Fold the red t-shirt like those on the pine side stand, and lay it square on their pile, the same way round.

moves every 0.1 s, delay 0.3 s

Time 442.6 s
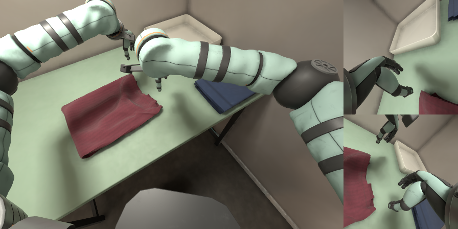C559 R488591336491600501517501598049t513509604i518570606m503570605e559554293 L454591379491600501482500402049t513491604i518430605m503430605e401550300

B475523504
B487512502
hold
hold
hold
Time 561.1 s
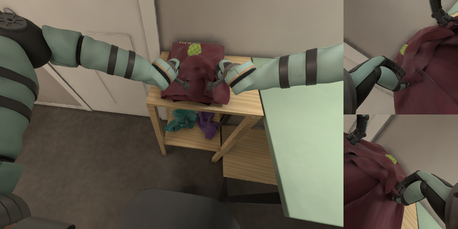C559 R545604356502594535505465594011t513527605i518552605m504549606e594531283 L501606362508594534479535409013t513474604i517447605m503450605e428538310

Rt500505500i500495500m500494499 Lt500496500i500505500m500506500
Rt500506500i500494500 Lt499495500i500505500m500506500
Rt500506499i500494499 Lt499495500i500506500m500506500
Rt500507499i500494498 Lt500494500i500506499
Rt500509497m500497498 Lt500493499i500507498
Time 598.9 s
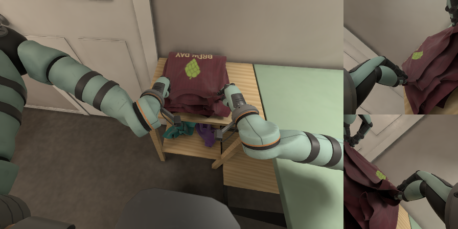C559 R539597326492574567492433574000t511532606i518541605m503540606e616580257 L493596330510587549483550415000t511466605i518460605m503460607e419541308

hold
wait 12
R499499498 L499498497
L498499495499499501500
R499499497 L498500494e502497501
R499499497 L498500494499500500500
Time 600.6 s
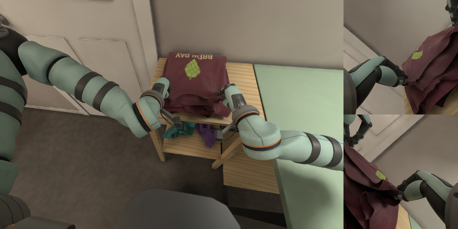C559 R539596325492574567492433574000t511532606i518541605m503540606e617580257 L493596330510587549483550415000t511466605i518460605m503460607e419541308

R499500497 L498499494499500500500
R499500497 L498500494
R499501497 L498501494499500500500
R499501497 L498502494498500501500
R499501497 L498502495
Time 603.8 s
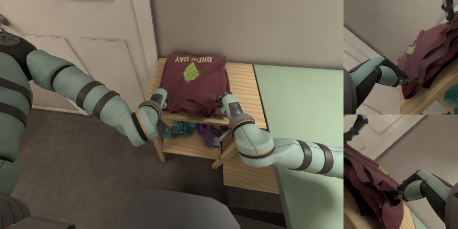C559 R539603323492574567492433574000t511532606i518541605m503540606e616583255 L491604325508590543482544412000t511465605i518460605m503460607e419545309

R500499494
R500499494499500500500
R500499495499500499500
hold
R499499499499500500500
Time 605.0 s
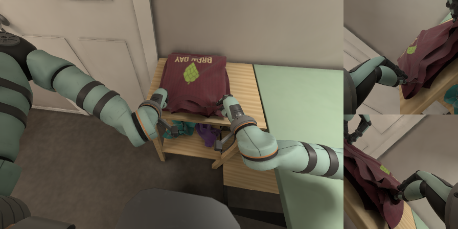C559 R539603320492577563490436576000t511532606i518541605m503540606e617583254 L491604325508590543482544412000t511465605i518460605m503460607e419545309

Rt502488500i499513499m501512500 Lt503514500i500486499m499490498
Rt501494500i499506499m500506500 Lt501507500i500494499m500495499
Ri500501500m500502501 Lt500502500i500499500
Rm500499501
Rt500501500
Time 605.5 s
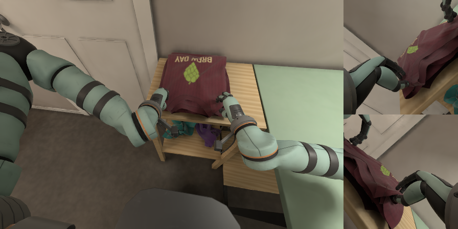C559 R539603320492577563490436576016t513525604i518554605m504554605e617583254 L491604325508590543482544412019t513476604i518444605m503445605e419545309

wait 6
R500497497497500500500 L499497498499500500500
R500496496494500500500 L499495498498500500500
R500496496492500499500 L499494498497500500500
R500495496491501499500 L499493498496500500500
R500493497491501499500 L500492499496500501500
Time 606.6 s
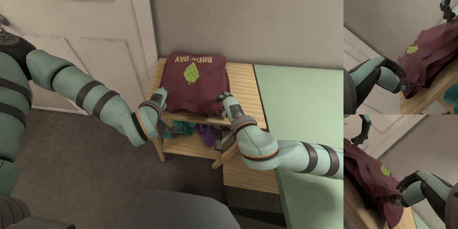C559 R539603320492578562490438578019t513523604i518555605m504555605e617582254 L491603324508590542482543411022t513478604i518443605m503443605e419544309

R500492499491500499500 L500491500497500501500
R501492501491500498500 L499490501497500501500
R501490503492500498500e500482511 L499490503497500500500e497487497
R501489504493500499500 L499490504497499500500
R501488504494500500500 L500490504497500501500
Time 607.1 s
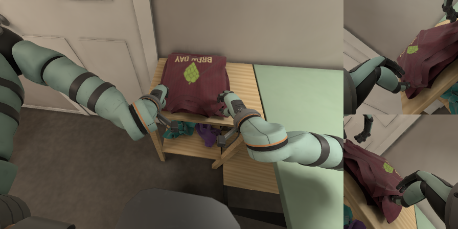C559 R540601318494588548490452587019t513524604i518555605m504555605e617578257 L491600324507593536482537409022t513478604i518443605m503443605e417540308

R501489504495500500500 L500491504
R501491504496500499500 L500492504499500500500
R500493503
hold
L500498499
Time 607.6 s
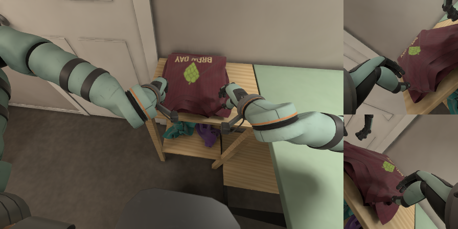C559 R540597320495593536489464593019t513524604i518555605m504555605e617570262 L490596327506595531481532407022t513478604i518443605m503443605e415534306

hold
Rt499497500i500503500m500503500 L500498500t500503500i500497500m500497500
R501496504499500500500t499491500i500508500m500509500 L500496504499500500500t500508500i500492500m500492500
R502492510497501500500t500486500i500514500m500514500 L501493509t500513500i500487500m500487500
R502490514496502500500 L501490514499500500500
R502489517496502500500 L501489516498500501500i500494500
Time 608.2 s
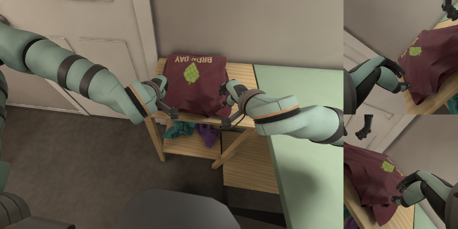C559 R541595321496594535489465593020t513523604i518556605m504556605e617568263 L491595327506595531482531407023t513478604i518443605m503443605e415533306

R503489519497502500500 L502490518498500501500
R504490520497502499500 L503490520498500500500
R504492522497502499500 L502492522498500500500
R504494523498503500500 L502495524498500500500
R504496524498503500500 L503496525
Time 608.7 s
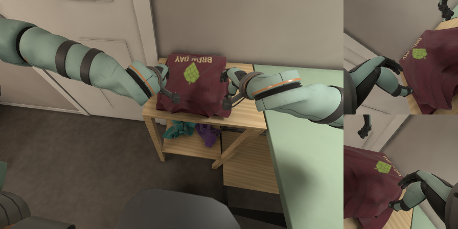C559 R542591330497596528492472596047t513510604i518569605m504570606e615563267 L492591336505596527481528406048t513491604i518430605m503430605e414531305

R504496526498503500500 L504496526499499500500e510501504
R504496526499503500500 L505497527498499501500e513500505
R504497527499504500500 L505497528499499501500e512502505
R504497527499504500500 L505496529499498500500
R504497527500504500500 L504497529
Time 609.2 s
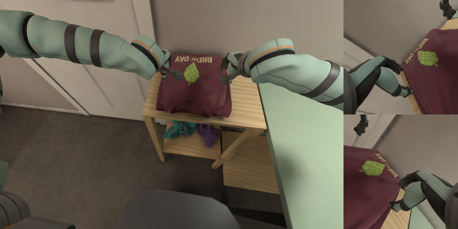C559 R545588343499597523497477597048t513509604i518570605m504570606e610561272 L493588350505597523482524404049t513491604i518430605m503430605e416530305

R503498526500503500500 L505498528
R503498526500503499500 L505498527500499500500
R504499526501503499500 L504499526
R504500524501503500500 L503500525
R504501523501503500500 L503502523
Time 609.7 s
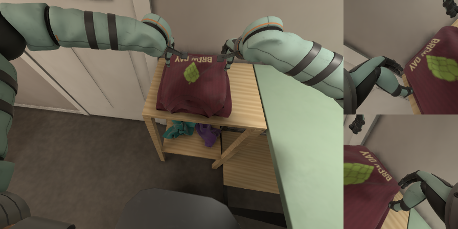C559 R547588359500598520504480598048t513509604i518570605m504570606e603561279 L496588366503598521484521404049t513491604i518430605m503430605e423532308

R503503522501503500500 L503503521
R503504520501503500500 L503503520
R503503518 L503504518
R503503516500502500500 L503504516
R502503513 L502502513
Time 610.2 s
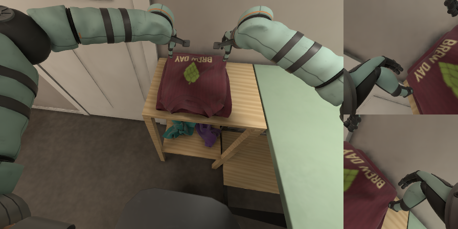C559 R549589373502598520509480598048t513509604i518570605m504570606e594561284 L498589380503598520485520403049t513491604i518430605m503430605e430536310

R501500507501501500500 L501500507
R500498501
hold
hold
hold
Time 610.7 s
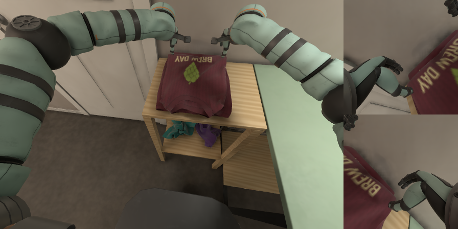C559 R551592381502598520512480597048t513509604i518570605m504570606e588561287 L500591389503598520485520403049t513491604i518430605m503430605e436540311

hold
R500500502498500500500t500503500i500499500m500499499 L500501501498500500500t500498500i500501500
R501502505496500500500t500507500i500496500m500498499 L501502503497500500500t500493500i500504500m500502500
R501504507495501501500t500503500i500499500m500499500 L501504506496500501500t500498500i500502500
R502504508495501501500t500499500i500499500m500499500 L501505507494500501500t500495500i500503500m500502500e519506501
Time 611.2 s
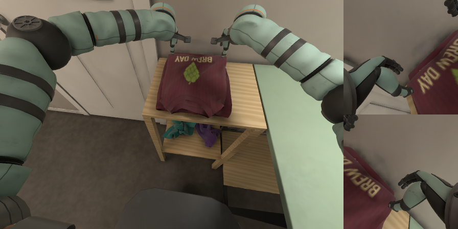C559 R551592382502598520512480597048t513509604i518570605m504570605e588561287 L500591389503598520485520403049t513491604i518430605m503430605e436541312

R502504509495500500500 L501505507494500501500t500502500i500499500e521506500
R502504508495500500500 L501504506495501501500
R501503506495501500500 L501503504495501500500i500499500
R501503504496501500500 L501503503496500500500
hold
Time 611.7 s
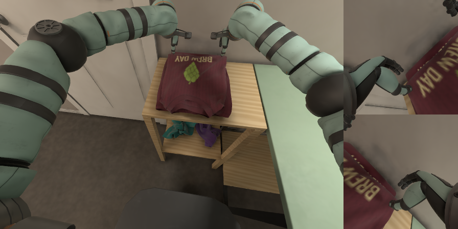C559 R552595387501599510513490599044t513511604i518568605m504568605e579559290 L501595393501600510484510402042t513487604i518433605m503432605e443543312

hold
hold
hold
R500499498
hold
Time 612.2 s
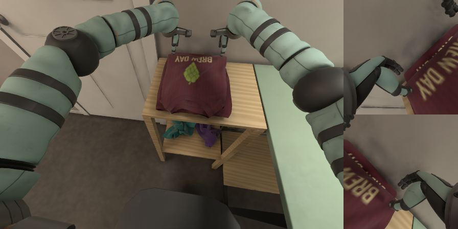C559 R552596389501600505514495599044t513511604i518568605m504568605e572557292 L501596395501600505484505401044t513489604i518432605m503432605e449545312

L499498497
hold
hold
hold
R500499497 L500500497
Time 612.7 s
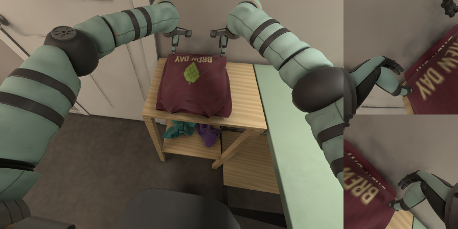C559 R552597389501600505514495599044t513511604i518568605m504568605e572557292 L501596394501600505484505401044t513489604i518432605m503432605e449545312

R500501497 L500502498
R500503497499500501500 L500503498
R500504497 L500503498499500500500
R500504497 L499504498
R500504498 L499504498
R500503498 L500504498500500501500
